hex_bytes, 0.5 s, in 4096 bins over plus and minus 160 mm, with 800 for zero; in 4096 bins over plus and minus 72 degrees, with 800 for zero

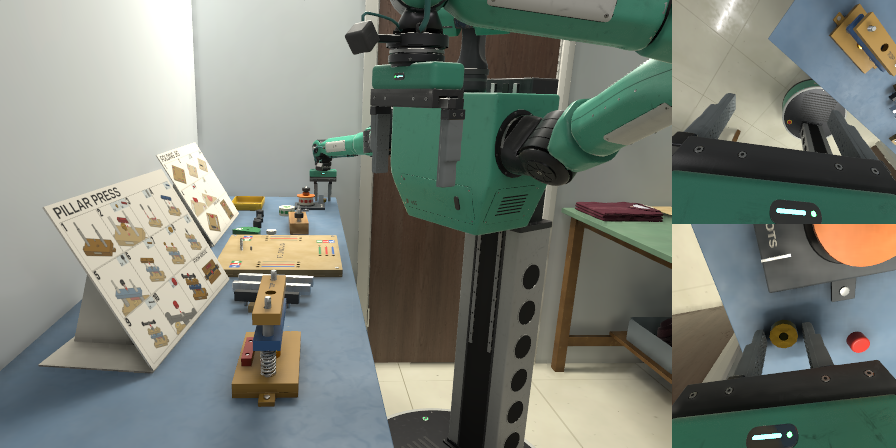R -48 412 2088, 0 100 -1, -100 0 -5, 43. L 91 82 608, 0 100 0, -54 0 84, 110. Base. Camera 431, 0 24 97, 100 -2 0

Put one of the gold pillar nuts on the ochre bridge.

7FA7FE8317F67FC7FFF93800800800800800800000800800800
